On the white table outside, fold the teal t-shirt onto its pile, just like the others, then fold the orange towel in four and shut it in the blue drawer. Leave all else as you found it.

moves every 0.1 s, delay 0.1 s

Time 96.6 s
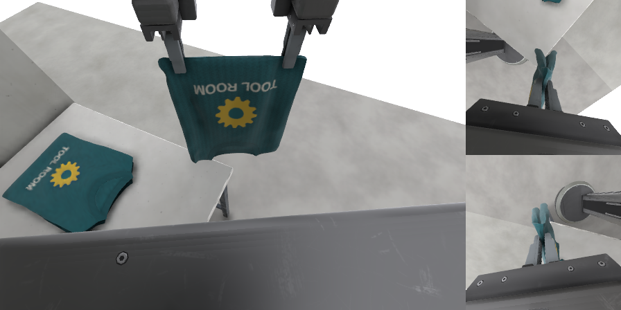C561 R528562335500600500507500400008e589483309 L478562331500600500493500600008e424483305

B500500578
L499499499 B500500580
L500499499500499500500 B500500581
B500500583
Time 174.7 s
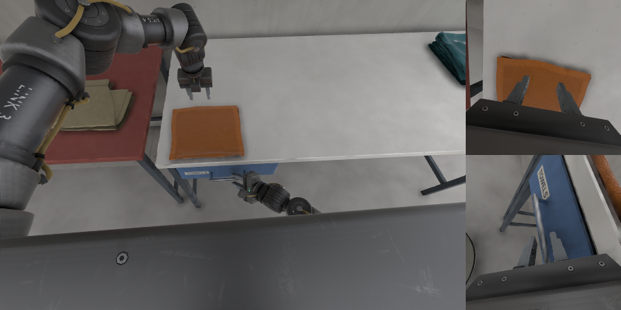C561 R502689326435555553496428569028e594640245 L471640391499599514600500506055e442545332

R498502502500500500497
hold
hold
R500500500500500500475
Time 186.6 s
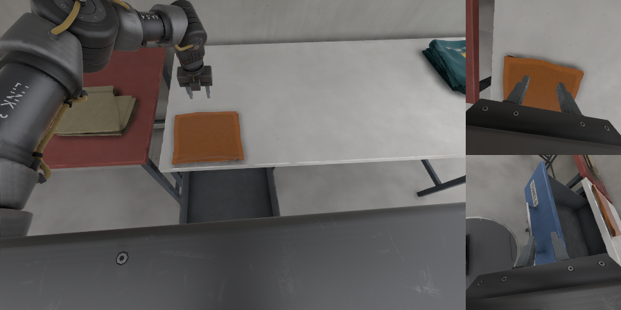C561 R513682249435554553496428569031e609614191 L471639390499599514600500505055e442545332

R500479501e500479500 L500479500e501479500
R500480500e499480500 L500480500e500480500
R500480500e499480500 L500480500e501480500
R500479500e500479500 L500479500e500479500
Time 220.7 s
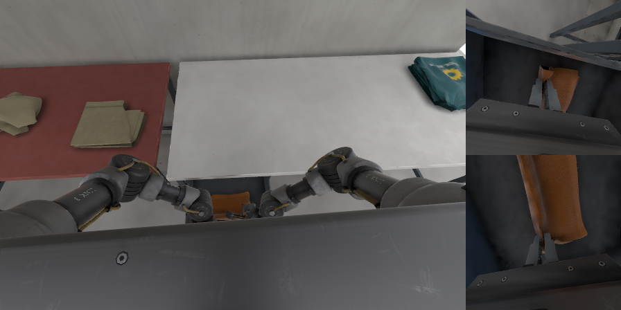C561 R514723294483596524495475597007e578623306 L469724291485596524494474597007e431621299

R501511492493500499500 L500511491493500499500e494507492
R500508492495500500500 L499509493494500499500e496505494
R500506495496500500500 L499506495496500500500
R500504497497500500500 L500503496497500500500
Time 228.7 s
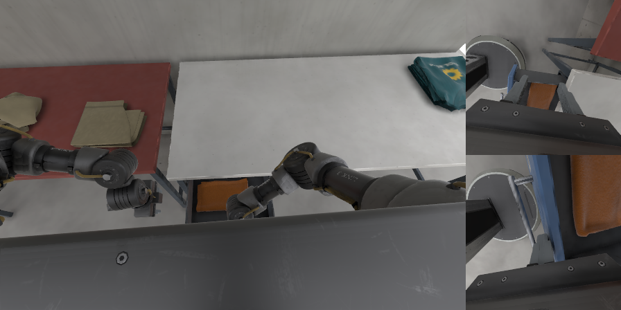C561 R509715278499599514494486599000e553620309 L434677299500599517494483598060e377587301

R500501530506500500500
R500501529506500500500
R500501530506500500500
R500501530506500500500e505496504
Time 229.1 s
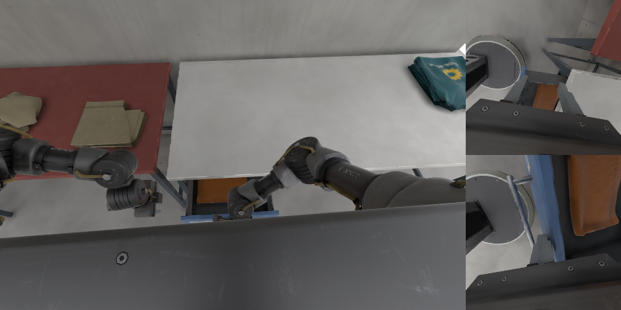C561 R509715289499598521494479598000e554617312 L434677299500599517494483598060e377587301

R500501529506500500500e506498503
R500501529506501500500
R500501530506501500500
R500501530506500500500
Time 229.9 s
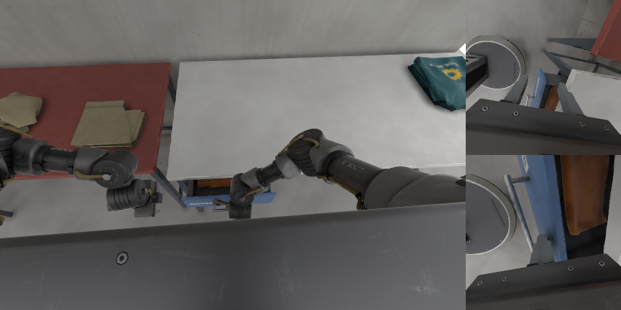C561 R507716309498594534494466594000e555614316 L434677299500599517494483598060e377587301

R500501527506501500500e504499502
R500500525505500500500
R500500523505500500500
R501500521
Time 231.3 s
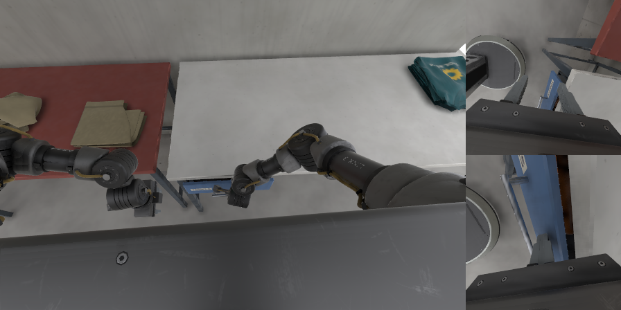C561 R507716325498590544495456589000e555612318 L435677298500599517494483598060e378586301

R501500509
R501500509
R501500509
R501500509
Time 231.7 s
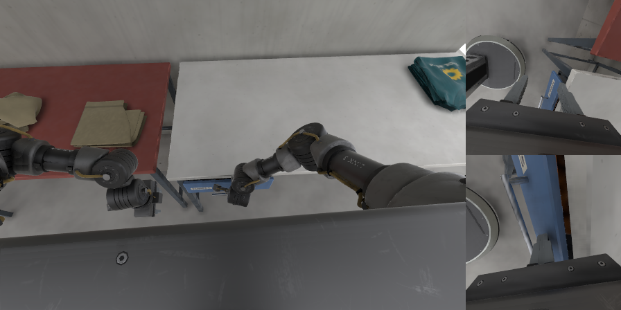C561 R506716326498590544495456589000e555611318 L434677299500599517494483598060e377586301

R501500509
R501500509
R501500508
R501500508
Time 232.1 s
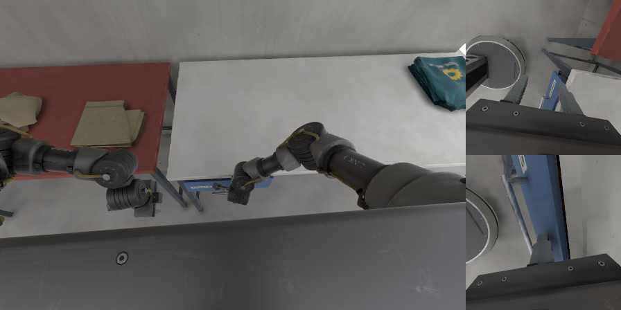C561 R506716328498590544495456589000e555611319 L434677298500599517494483598060e377586301

R501500508
R501500508
R501500508e504501499
R501500508e506503498
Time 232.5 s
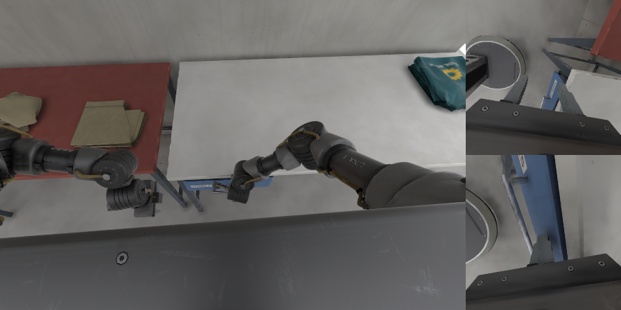C561 R506716329498590544495456589000e555610319 L434677298500599517494483598060e377586301

R501500509
R501500509
R501500509
R501500507
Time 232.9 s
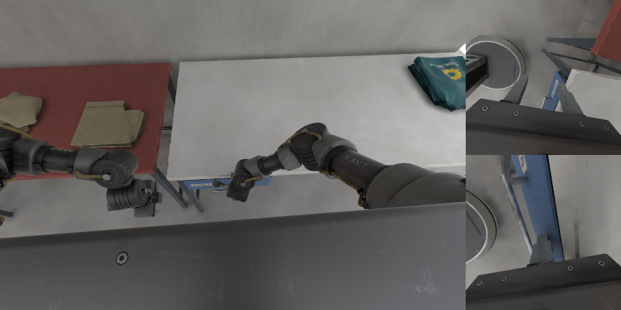C561 R506716331498590545495455589000e556611319 L434677298500599517494483598060e377587301

R502500506
R502500505
R501500507
R501500508
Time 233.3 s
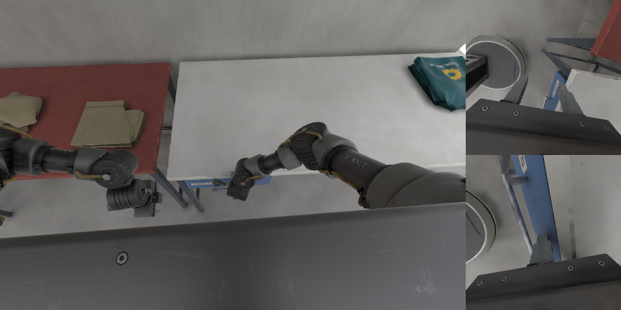C561 R506716332498589545495455589000e557611319 L434677298500599517494483598060e377587301

R501500509
R501500510
R501500501501500500500
hold
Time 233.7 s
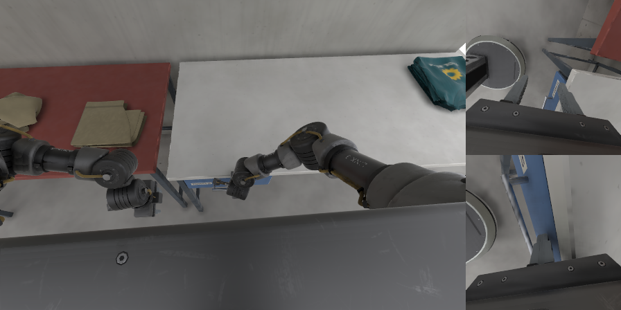C561 R506716333498590544495456590000e556611319 L434677299500598517494483598060e377587301

hold
hold
hold
hold
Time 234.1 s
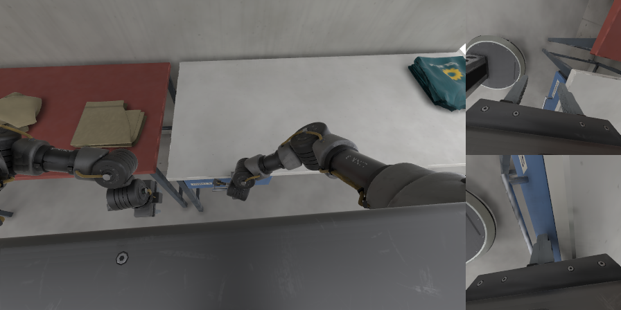C561 R506716332497590544495456589000e557611318 L434677298500599517494483598060e377586300

R502498498501501500500 L500500501500500500540
R502495494 L500500500500500500540
R503493488 L500500500500500500540
R503491485499500500500 L500500499500500500533
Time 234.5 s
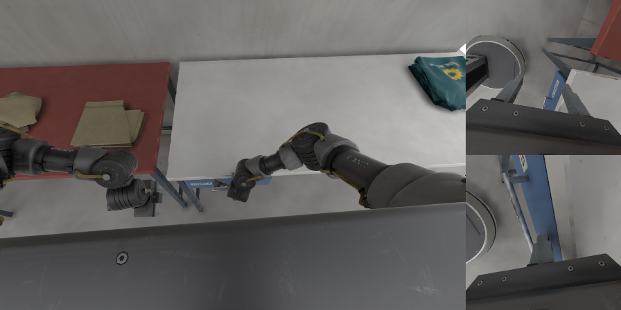C561 R507715330498589545496455589000e558611318 L434677298500599517494483598084e377586300

R504489482498500500500
R507486480497500500510
R510483479495500500500
R514481478493500499528e518500500
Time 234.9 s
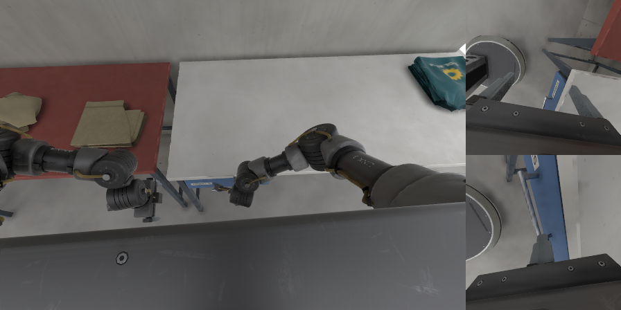C561 R509709322498591542495458591000e562612318 L434677298500599517494483598110e377587300

R517480479492500499500e518500500
R519479479492500499540e520499501
R521479481492500499540e520498501
R522479483492500499540e517494504
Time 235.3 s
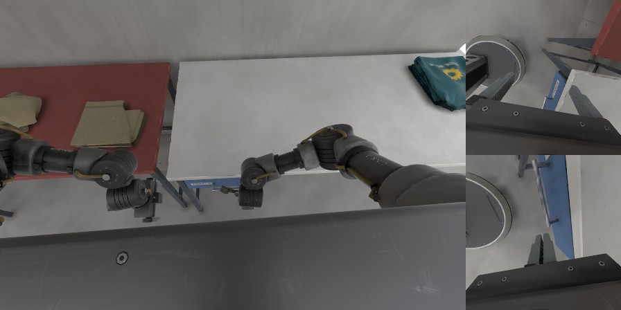C561 R516701314498595532495468595011e571612318 L434677298500599517494483598110e377587300

R522480485493501500540e512486511
R523480487494501500540e507477518
R524481488494500499533e504471521
R526481489495500499533e506470520
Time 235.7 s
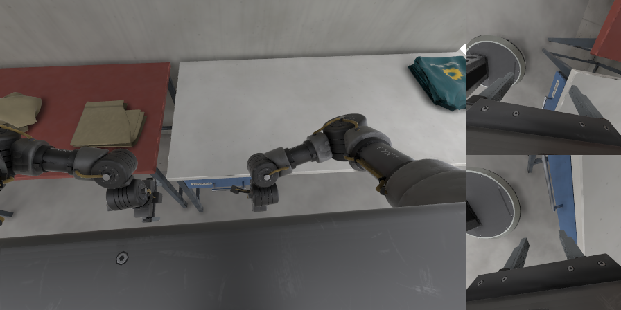C561 R525692308498597523495477597068e576606322 L434677298500599517494483598110e377586300

R526483490495500499500e512475514
R524485492496500499515e515482508
R521487494497500499500e513483508
R517490496498500499505e508483509
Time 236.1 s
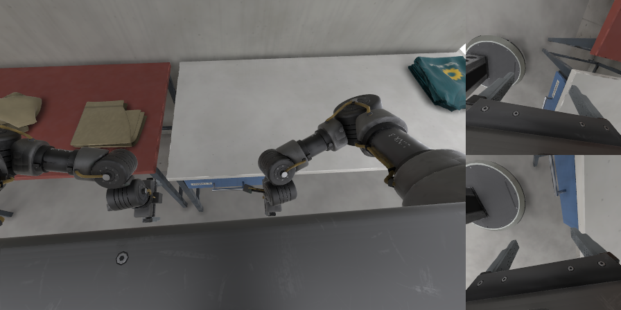C561 R535686304499598518495482598105e581596328 L434677298500599517494483598110e377587300

R513492498498500500500e507486505 L500500500
R509494498
R505497499499500500500
hold
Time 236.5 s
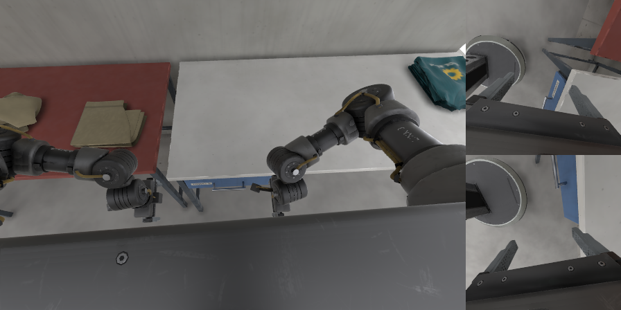C561 R541682303499599515495485599110e585591330 L434677298500599517494483598110e377587300

hold
hold
hold
hold
hold
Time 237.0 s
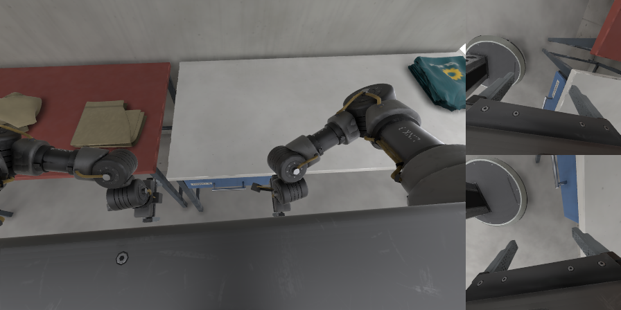C561 R541682303499599515495485599110e585590331 L434677298500599517494483598110e377587300

hold
hold
hold
hold
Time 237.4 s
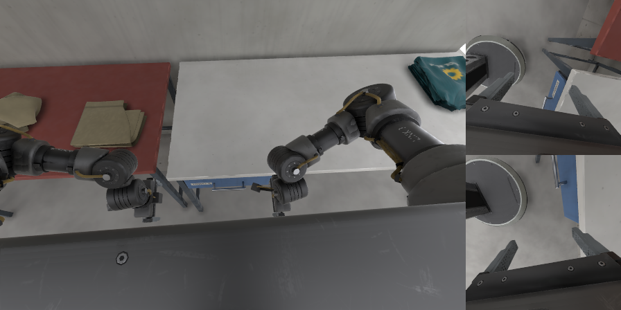C561 R541682303499599515495485599110e585590331 L434677298500599517494483598110e377587300

hold
hold
hold
hold
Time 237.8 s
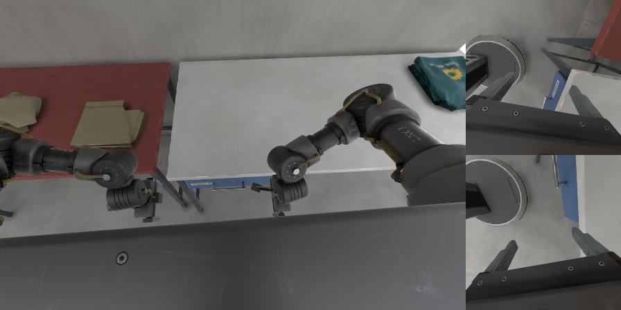C561 R541682303499599515495485599110e585590331 L434677298500599517494483598110e377587300

done
